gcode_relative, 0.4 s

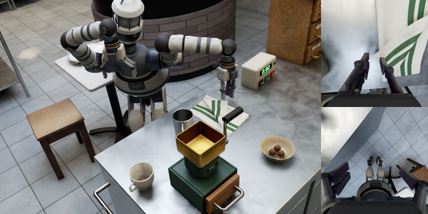R 343 10 188, 0 0 -100, 0 -100 0, 120. L 310 474 47, 3 -2 -100, 66 -75 4, 28. Camera 1461 402 861, -79 -16 -60, -11 99 -12

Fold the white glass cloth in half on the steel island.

T2 G91 G1 X5.4 Y0.0 Z-13.5 A0.0 B0.0 C-3.0 S28.1
